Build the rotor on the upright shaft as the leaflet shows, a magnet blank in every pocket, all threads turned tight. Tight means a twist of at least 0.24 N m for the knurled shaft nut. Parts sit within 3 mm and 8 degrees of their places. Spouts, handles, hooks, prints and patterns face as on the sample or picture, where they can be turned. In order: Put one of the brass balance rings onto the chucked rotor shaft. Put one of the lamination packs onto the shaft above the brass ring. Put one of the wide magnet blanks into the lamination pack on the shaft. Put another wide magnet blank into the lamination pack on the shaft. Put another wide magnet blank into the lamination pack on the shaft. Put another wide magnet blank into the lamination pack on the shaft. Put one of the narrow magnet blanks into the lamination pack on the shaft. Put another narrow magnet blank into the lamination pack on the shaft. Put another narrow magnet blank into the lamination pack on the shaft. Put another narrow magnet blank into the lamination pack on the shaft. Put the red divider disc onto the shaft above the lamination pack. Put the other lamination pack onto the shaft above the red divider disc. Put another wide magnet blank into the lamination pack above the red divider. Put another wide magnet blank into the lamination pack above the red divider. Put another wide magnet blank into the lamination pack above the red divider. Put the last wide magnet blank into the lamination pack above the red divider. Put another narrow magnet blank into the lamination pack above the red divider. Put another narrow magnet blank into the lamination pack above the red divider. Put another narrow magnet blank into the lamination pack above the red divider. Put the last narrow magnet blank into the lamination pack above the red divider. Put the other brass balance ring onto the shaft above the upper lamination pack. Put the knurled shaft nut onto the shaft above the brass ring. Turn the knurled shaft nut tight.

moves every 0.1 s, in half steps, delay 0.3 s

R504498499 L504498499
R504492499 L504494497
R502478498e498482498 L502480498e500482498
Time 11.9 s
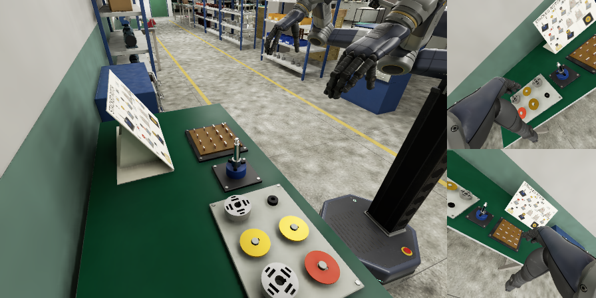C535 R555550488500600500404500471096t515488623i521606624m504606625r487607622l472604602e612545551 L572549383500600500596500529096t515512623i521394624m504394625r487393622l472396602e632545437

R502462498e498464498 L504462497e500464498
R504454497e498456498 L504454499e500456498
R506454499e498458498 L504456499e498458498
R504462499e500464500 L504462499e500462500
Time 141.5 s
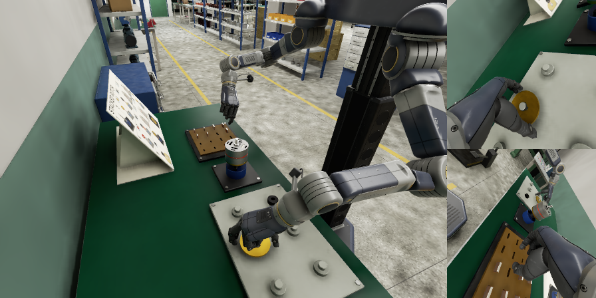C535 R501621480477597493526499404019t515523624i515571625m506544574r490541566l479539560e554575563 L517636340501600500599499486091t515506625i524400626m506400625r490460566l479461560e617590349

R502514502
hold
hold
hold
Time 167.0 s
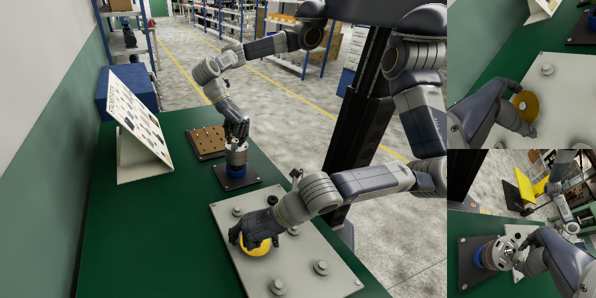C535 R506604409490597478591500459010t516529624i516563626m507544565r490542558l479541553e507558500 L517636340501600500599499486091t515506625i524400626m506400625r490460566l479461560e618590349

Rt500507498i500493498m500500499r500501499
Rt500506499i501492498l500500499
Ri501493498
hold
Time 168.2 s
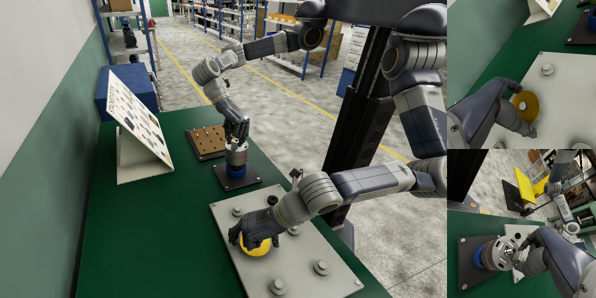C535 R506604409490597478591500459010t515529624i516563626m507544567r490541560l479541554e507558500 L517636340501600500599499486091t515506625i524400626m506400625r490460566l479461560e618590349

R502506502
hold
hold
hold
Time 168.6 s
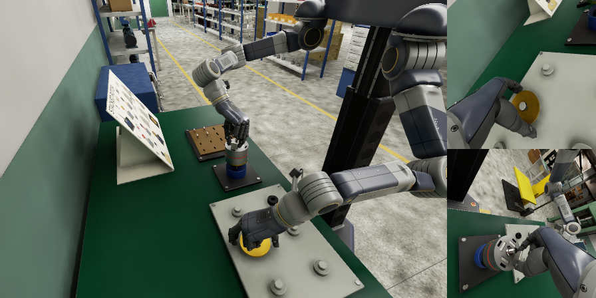C535 R506605409490597478591500459010t515529624i516563625m507544567r490541560l479541554e508559500 L517636340501600500599499486091t515506625i524400626m506400625r490460566l479461560e618590349

R501502504
R501504504i500497499
Rt500501500i500499500
R502502502t500499500i500501500e500496498
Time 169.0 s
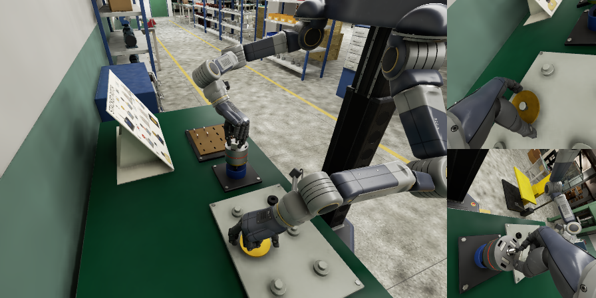C535 R506606409490597478591500459010t515529624i516563625m507544567r490541560l479541554e508559500 L517636340501600500599499486091t515506625i524400626m506400625r490460566l479461560e618590349

Rt500498500i500502500e500496498
Rt500496500i500504500
Rt500495500i500505500
Rt500494500i500508500m500500502r500500502l500500502
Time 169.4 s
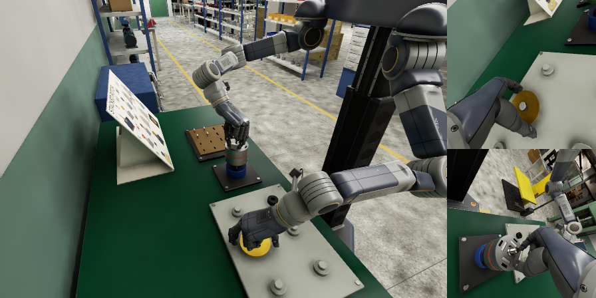C535 R506606409490597478591500459011t515528624i516564625m507544567r490541560l479541554e508559501 L517636340501600500599499486091t515506625i524400626m506400625r490460566l479461560e618590349

Rt500494500i499508500r500500503l500498503
Rm499499505r500500503
Rt501497500m499499505l500499503
Rt501499500i500501500r500499503
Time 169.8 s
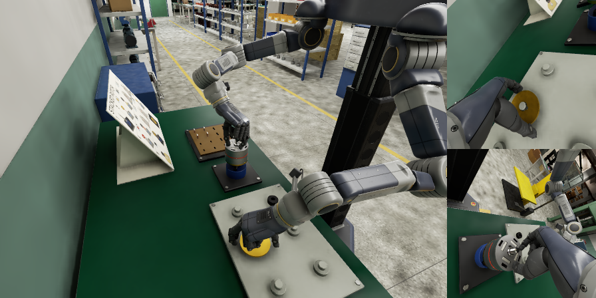C535 R506606409490597478591500459019t515523624i516569625m507544568r490541562l479541556e508559501 L517636340501600500599499486091t515506625i524400626m506400625r490460566l479461560e618590349

Rt501507499i501495499r500499502
R501494504t501513498i501489498m500500498r500500498l500501498
R498470511500504500500t502517497i502485497m500500497l501500497
R493446521500510500500i501489498m500500497r500500497l501501497
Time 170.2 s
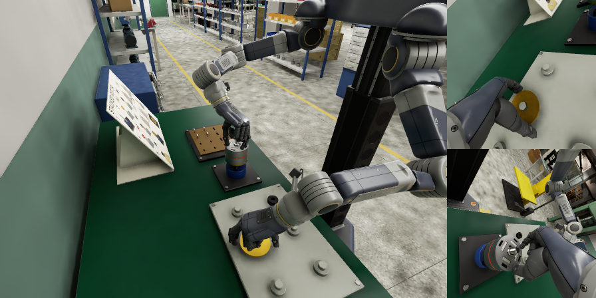C535 R506606409490597478591500459022t514521624i515573625m506543573r490540565l479539559e508559501 L517636340501600500599499486091t515506625i524400626m506400625r490460566l479461560e618590349

R482454552500518500500t500490502i499508502m500500502r500500502l500500502e497482557
R470474584500526500500t499486503i498512503m500500502l500499502e504490586
R462498600500528500500m500500502l500499502e517508599
R460514602500528500500m500501502r500500502l500500501e526518595
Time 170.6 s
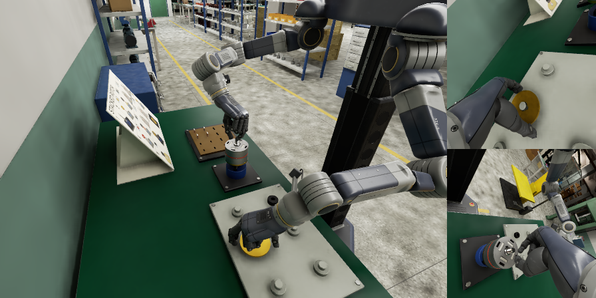C535 R504599412489597478589500455000t516537621i517559622m506543570r491540562l479540556e507557503 L517636340501600500599499486091t515506625i524400626m506400625r490460566l479461560e618590349

R462526600500528498500l500500501e533520590
R462532598500528500500e541522584
R463538595500528500500e543524574
R465542593500528500500t500504500i500496500e545524565
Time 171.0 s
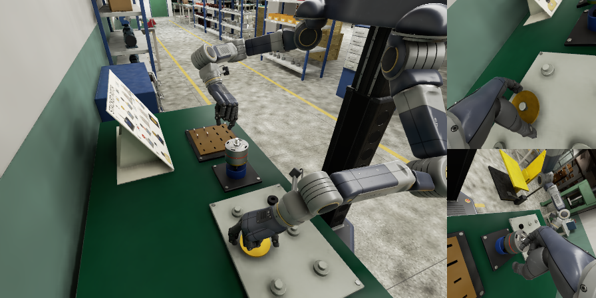C535 R496600433485597481577500437019t515523624i515571625m506543574r491540566l479539559e510557524 L517636340501600500599499486091t515506625i524400626m506400625r490460566l479461560e618590349

R465546591502530500500i500497499r500500499e548526559
R466550589502530500500t500509498i501492498m500500498r499500498l500501498e547526549
R466556585500528500500t500502500i500498500m500499500r499500500l501500500e547528541
R471560580500526500500t500505499i500495500m500500499r500500499l500500499e544528533
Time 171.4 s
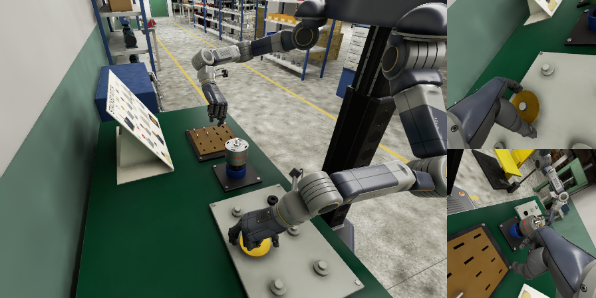C535 R487609454481597484562499422017t515525624i515569625m506544574r491540566l479539559e520562541 L517636340501600500599499486091t515506625i524400626m506400625r490460566l479461560e618590349

R476562563502524502500t499497501i499502501m500500501r500500501l500500501
R483558545502520502500t500497501l500500501
R492546526500514500500
R498532511500508500500
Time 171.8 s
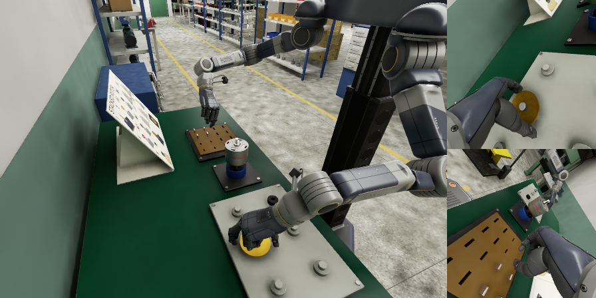C535 R480621472479597489544499410009t515530624i516564625m506543573r490540565l479539559e531569551 L517636340501600500599499486091t515506625i524400626m506400625r490460566l479461560e618590349

R500516502
hold
hold
hold
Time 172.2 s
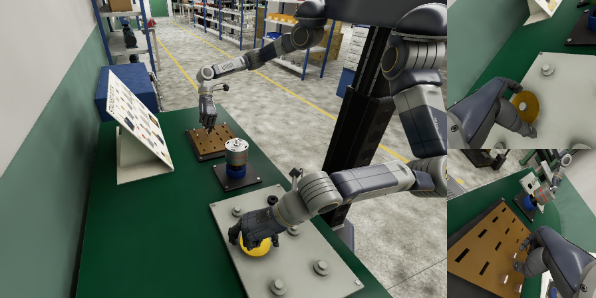C535 R478631477478597491536500407014t515527625i515567625m506543574r490540566l479539560e536574552 L517636340501600500599499486091t515506625i524400626m506400625r490460566l479461560e618590349

hold
hold
R502498500
hold
R502498500
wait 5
R502514500
R502526500t500506500i500496500
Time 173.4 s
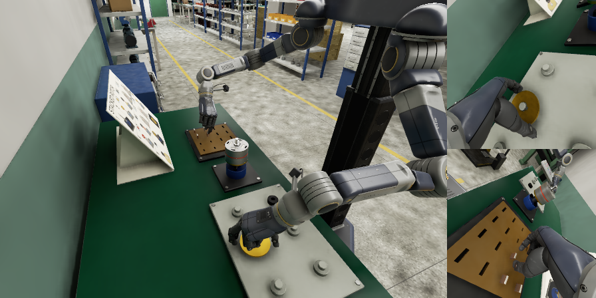C535 R478631476478597491536500407014t515527625i515567625m506543574r490540566l479539560e536574552 L517636340501600500599499486091t515506625i524400626m506400625r490460566l479461560e618590349

R502526500e499506494
R502516500t500506500i501495500
Ri501495500
R502502500t500503499i500497499
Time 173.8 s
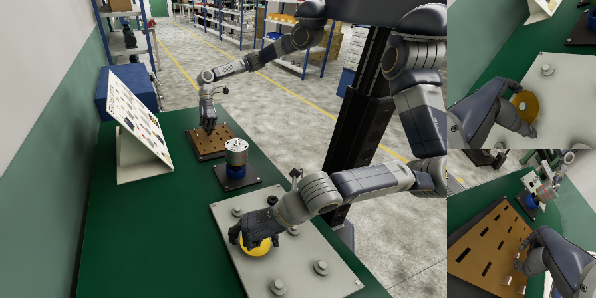C535 R478634476478597491536500407012t515528625i515566625m506543574r490540566l479539560e536576551 L517636340501600500599499486091t515506625i524400626m506400625r490460566l479461560e618590349

Rt501509497i501493498m500500498r500500498l500500498
Rt501514495i502488496m500500497r500500497l501500497
Rt501515495i502486495m500500497r500500497
R502496502i502486495m500500497r500500497l501501497
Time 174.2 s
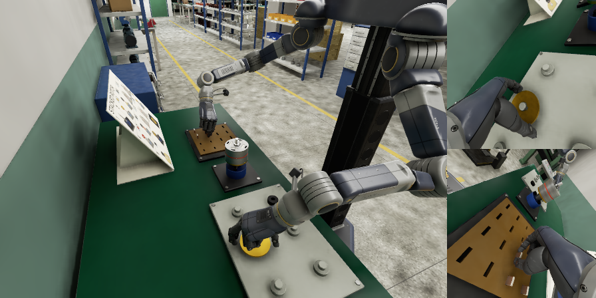C535 R478636476478597492536500407004t515534624i516561625m506543574r490540566l478539560e536576551 L517636340501600500599499486091t515506625i524400626m506400625r490460566l479461560e618590349

R502486502m500500497r500500497
R502472500500502500500t501509497i501491497m500500497r500500497l500500498
R505452495500506500500t501505499i501495499m500500497r500500497l500500498
R510436486500512500500m500500497l500501498
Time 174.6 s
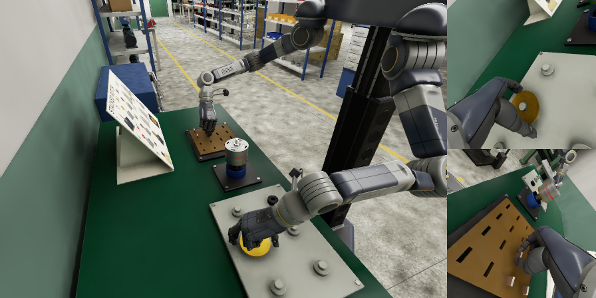C535 R478635476478597491536500407001t515535624i516560625m506544570r490540562l479540556e536576551 L517636340501600500599499486091t515506625i524400626m506400625r490460566l479461560e618590349

R521424466500518500500m500500497r500501498e492468513
R533420444500524500500m500501498l500501499e486462511
R543426428500528500500e478464502
R547434419500528500500r500501499e470466491
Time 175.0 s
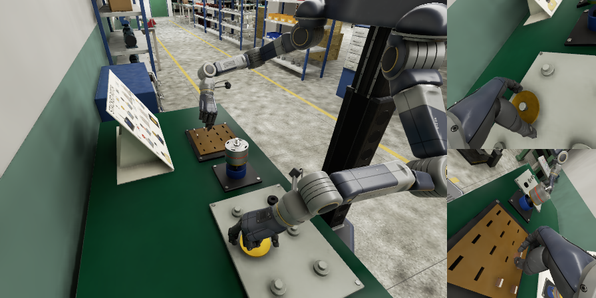C535 R479624474477597493530500405002t515535624i516560625m507544566r490540559l479541553e536573553 L517636340501600500599499486091t515506625i524400626m506400625r490460566l479461560e618590349

R551442416500528500500e460466476
R552448414498528500500e451468464
R552454410498528500500
R553458408498528500500
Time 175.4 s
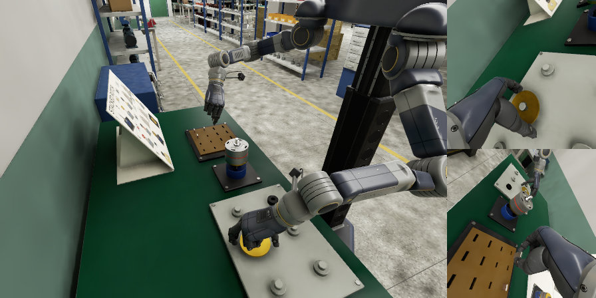C535 R488609458476597498510501401003t515535624i516560625m507545565r490542558l478541552e531565553 L517636340501600500599499486091t515506625i524400626m506400625r490460566l479461560e618590349

R555464408500528498500
R555470408500528498500
R555478406498530500500e448486383
R555488406498530500500e458488373
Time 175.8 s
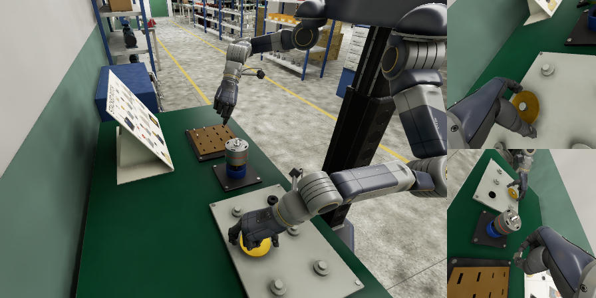C535 R499600439476597503490500400003t515535624i516560625m507545565r490542557l478541552e520559543 L517636340501600500599499486091t515506625i524400626m506400625r490460566l479461560e618590349

R552506414500526500500e475500374
R544524426500524500500e490510390
R529536455498518500500
R513538484498510500500
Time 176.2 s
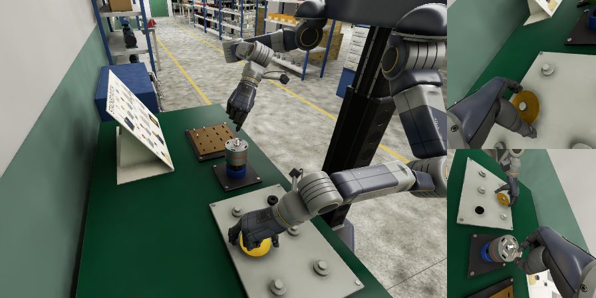C535 R509596421477597507472500404003t515535624i516560625m507545565r490542557l478541552e509556518 L517636340501600500599499486091t515506625i524400626m506400625r490460566l479461560e618590349

R504524501
hold
hold
hold
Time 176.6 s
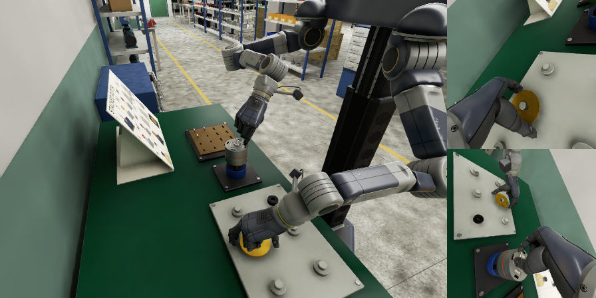C535 R516603409478597510459500409003t515535624i516560625m507545565r490542557l478541552e508559502 L517636339501600500599499486091t515506625i524400626m506400625r490460566l479461560e618590349

hold
hold
hold
hold
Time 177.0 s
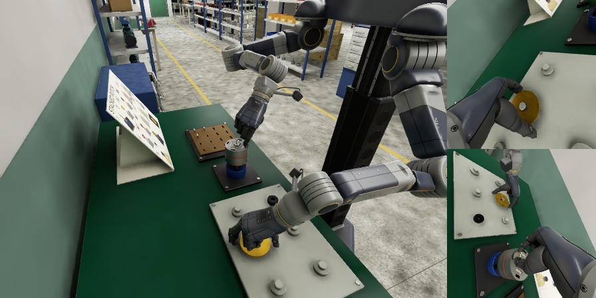C535 R516604410478597510459500409003t515535624i516560625m507545565r490542557l478541552e508560502 L517636340501600500599499486091t515506625i524400626m506400625r490460566l479461560e618590349

hold
R501500504
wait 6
R501500504498502502500
R501500504494502503500
R501502504494502503500
R501504504
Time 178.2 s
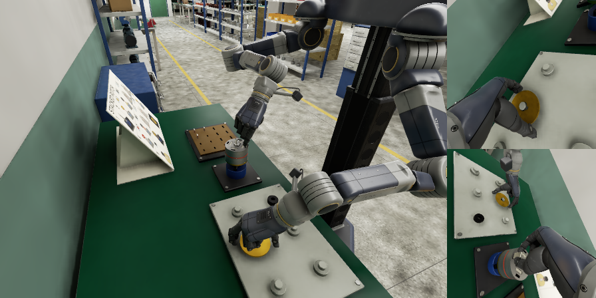C535 R515604410478597510459500409003t515535624i516560625m507545565r490542557l478541552e508560502 L517636340501600500599499486091t515506625i524400626m506400625r490460566l479461560e618590349

R501506504
R500506502
R500504502
hold
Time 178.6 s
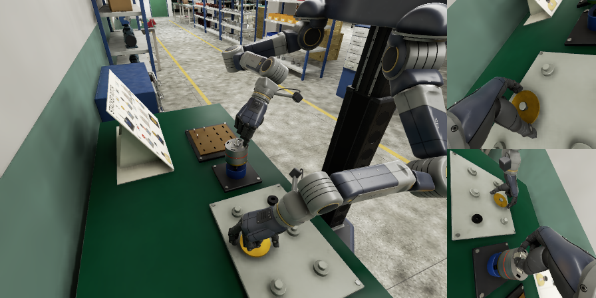C535 R515604410476597507458497409003t515535624i516560625m507545565r490542557l478541552e509561503 L517636340501600500599499486091t515506625i524400626m506400625r490460566l479461560e618590349

hold
Rt502505498i500494498
hold
R502502502
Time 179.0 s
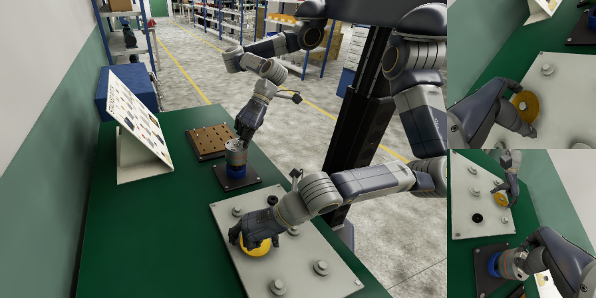C535 R515605410476597508458497409003t515535624i516560625m507545565r490542557l478541552e509562503 L517636340501600500599499486091t515506625i524400626m506400625r490460566l479461560e618590349

R502504502t501505499i501496499
R502504502t500502500i500499500
Rt500499500i500501500
Rt500498500i500502500
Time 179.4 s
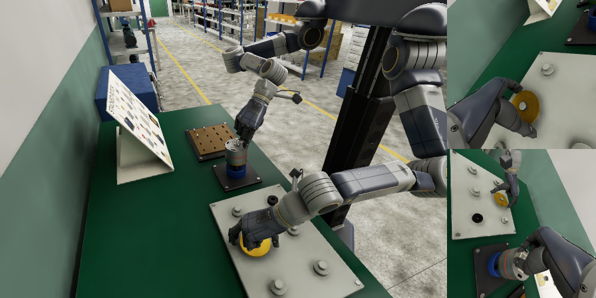C535 R515606410476597508458497409003t516534624i516560625m507545565r490542557l478541552e509562503 L517636340501600500599499486091t515506625i524400626m506400625r490460566l479461560e618590349

Rt500496500i500503500
Rt500495500i499504500
R501500504t500493500m500500502r500500503l500498502
Ri500502500m500497505r500499504l501498503
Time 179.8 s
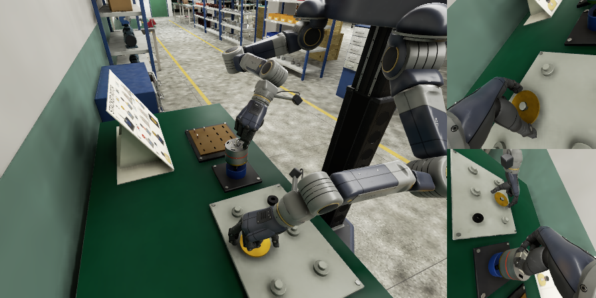C535 R515606410476597508458497409005t516533624i516562625m507545565r490542557l478541552e509562503 L517636340501600500599499486091t515506625i524400626m506400625r490460566l479461560e618590349

Rt499496500i500501500m500498505l500499502
Rt499499500i500501500m500500503r500500502l500500502
Rt500501500m500500502r500500502
Rm500500502l500500502
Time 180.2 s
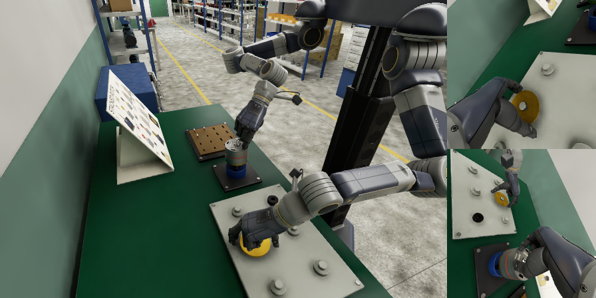C535 R515606410476597508458497409013t516527624i515566625m507544567r490541560l478539554e509563504 L517636340501600500599499486091t515506625i524400626m506400625r490460566l479461560e618590349

R500494502m500500502r500500502
R497472507500496500500m500500502r500500502l501500502
R490450516500490500500m500500502r500500502
R471456543502484500500r500500502l500500502e496470560
R452476567502478500500m499501502e506478596
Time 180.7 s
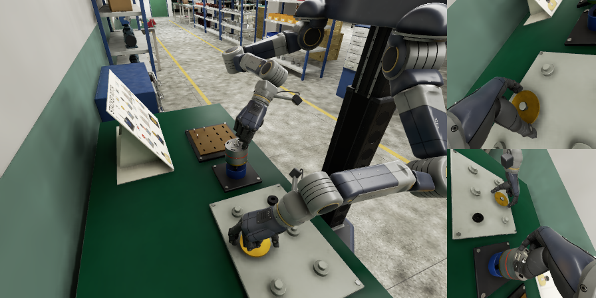C535 R515606410476597508458497409013t515527624i515567625m507543571r490541563l478539557e509562504 L517636340501600500599499486091t515506625i524400626m506400625r490460566l479461560e618590349

R441496581500476500500r500499501l500500501e521490614
R439510583500474500500m500501501e531494614
R439520583500474500500
R440526579502474500500
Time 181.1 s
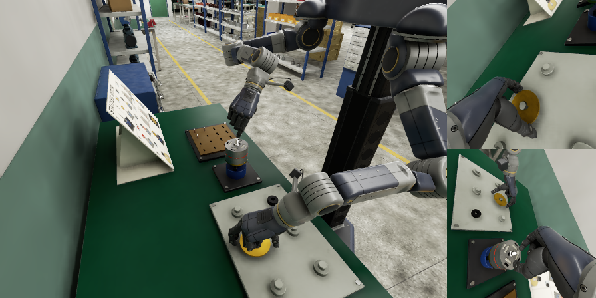C535 R511598416476597507466498406013t515527624i515567625m507543573r490541565l478539559e509557516 L517636339501600500599499486091t515506625i524400626m506400625r490460566l479461560e618590349

R442532577502474500500
R442536577502472500500
R442538579500472500500
R442540577500474500500
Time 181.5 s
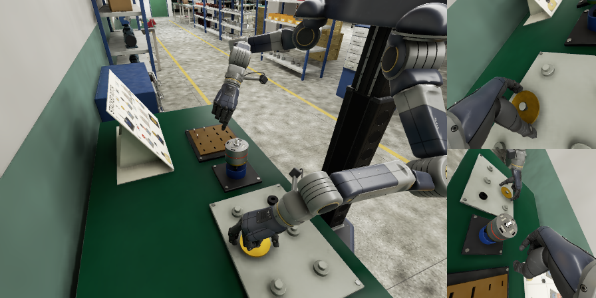C535 R495602435475597501487498401013t515527624i515567625m506543574r490540566l478539560e516557538 L517636340501600500599499486091t515506625i524400626m506400625r490460566l479461560e618590349

R444544574502474500500
R445546572502472502500e512524502
R449550569502472502500e507524495
R452552565502474502500e500522486
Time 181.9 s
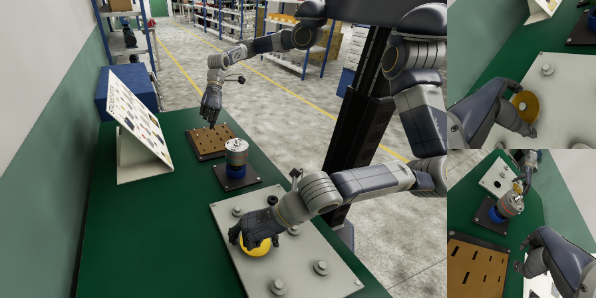C535 R484609450476597497504498400013t515527624i515567625m507544574r490540566l478539560e525561548 L517636340501600500599499486091t515506625i524400626m506400625r490460566l479461560e618590349

R462552551502478500500e495520481
R474548537502482500500e490516479
R486538523500488502500e493512485
R495526509500492502500e496510487
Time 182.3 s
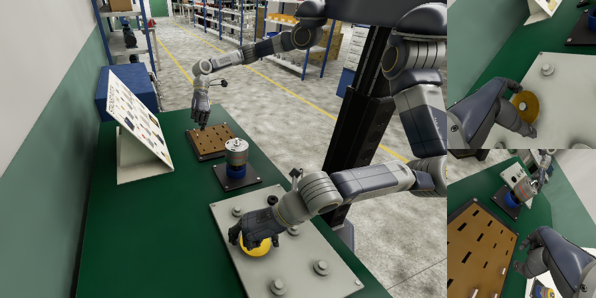C535 R471621467477597493526499403013t515527624i515567625m507544574r490540566l478539560e527567548 L517636340501600500599499486091t515506625i524400626m506400625r490460566l479461560e618590349

R501514504
hold
hold
hold
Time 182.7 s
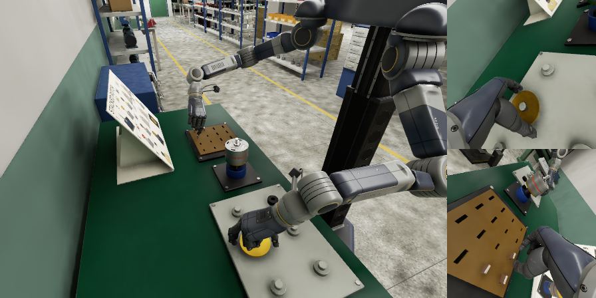C535 R466630472478597491535500406013t515527624i515567625m507544574r490540566l478539560e526570545 L517636340501600500599499486091t515506625i524400626m506400625r490460566l479461560e618590349

hold
R502498500
R502498498
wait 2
R502498500
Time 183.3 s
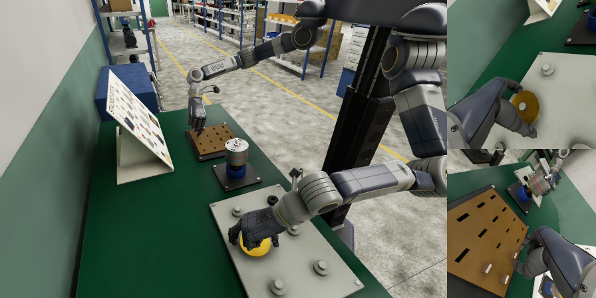C535 R466631472477597491536500407013t515527624i515567625m507544574r490540566l478539560e527570545 L517636340501600500599499486091t515506625i524400626m506400625r490460566l479461560e618590349

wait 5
R502512502
R500526502t500503500i500496500
R502526500i500495500
R502516500t499503500i500495500
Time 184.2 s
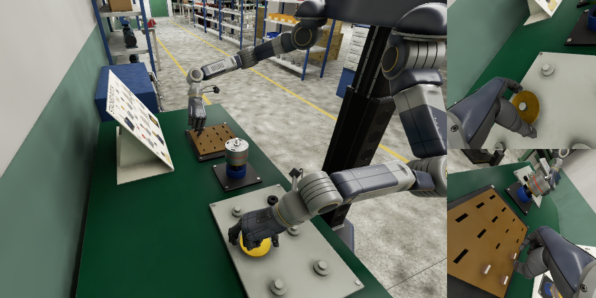C535 R466631472477597491536500407013t515527624i515567625m507544574r490540566l478539560e526570544 L517636340501600500599499486091t515506625i524400626m506400625r490460566l479461560e618590349

Rt499503500i500495500
R502500502t500503500
Rt500503501
Rt500501500i500497499
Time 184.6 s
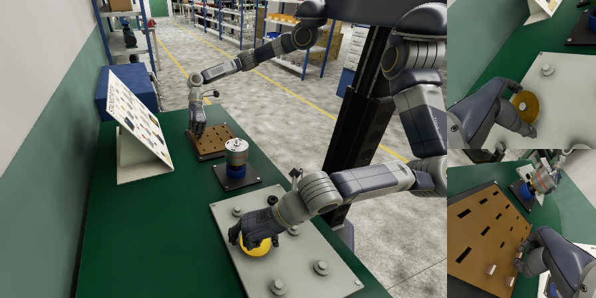C535 R466636472477597491536500407008t515530624i515562626m507544574r490540566l478539560e527573543 L517636340501600500599499486091t515506625i524400626m506400625r490460566l479461560e618590349

Rt501506498i502491497m500500498r500500498l500500499
Rt501512496i502486495m500500497r500500497l501500497
R502488500t501514495i502486495m500500497r500500497
R502474500i502486495m500500497r500500497l501501497
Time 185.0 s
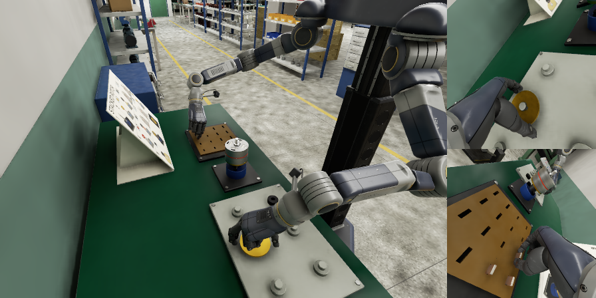C535 R466636472477597491536500407004t515532624i516559625m506544574r490540566l478539559e527573543 L517636340501600500599499486091t515506625i524400626m506400625r490460566l479461560e618590349

R505456495500506500500t502514496i503486495m500500497r500500497e496478513
R510442486500512500500m500500497r500500497l500500498e497472517
R524436463500520500500m500500497r500500497l500500498e499472518
R537436443500528500500e496470515
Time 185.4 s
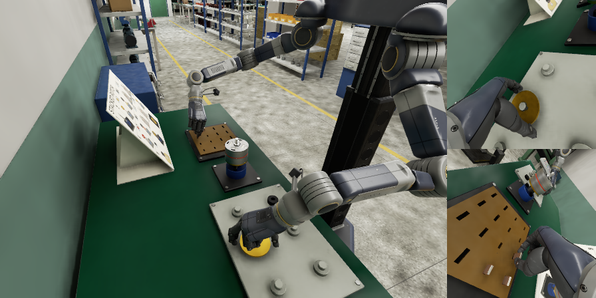C535 R466633472477597491536500407002t515534624i516558625m507544571r490540563l479540556e527572544 L517636340501600500599499486091t515506625i524400626m506400625r490460566l479461560e618590349

R547440427500532500500i501486495m500500497r500501497l500501498e489466506
R550444421500532500500e479462495
R553452418500532500500t502513496m500500497l500501498e471460485
R555456416500534500500t502511496i501488495m500501498r499501499e462460468
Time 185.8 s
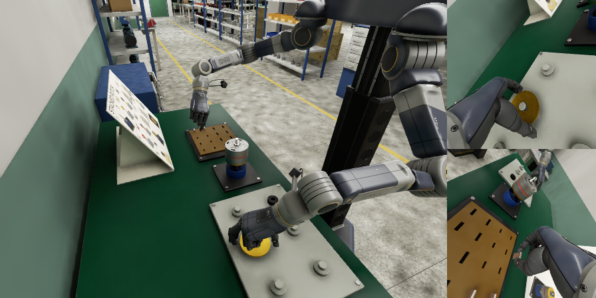C535 R472619462476597496519500402002t515534624i517558625m507544567r491540559l479540553e526566548 L517636340501600500599499486091t515506625i524400626m506400625r490460566l479461560e618590349

R555460416498534498500t502510497i501489496m500501498l500501499e458464452
R554462414498534498500t502510497i501490497r499502499e455474439
R554466414498534500500t502513496i502488496
R552468414498532500500t502514495i502487495
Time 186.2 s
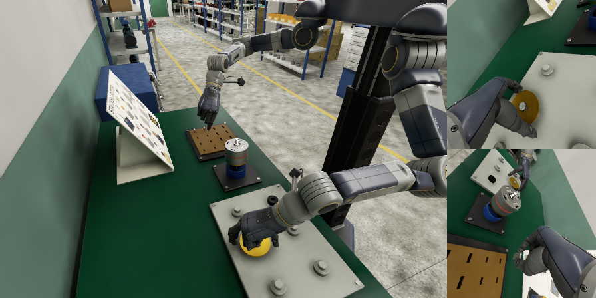C535 R483609445475597502495501400003t515533624i516557625m507545564r490541557l478541551e520557544 L517636340501600500599499486091t515506625i524400626m506400625r490460566l479461560e618590349

R551476418500530500500t502513496
R547486427500528500500t502512497i502488496
R532502452498520500500t502513496e486502429
R516518477498512500500
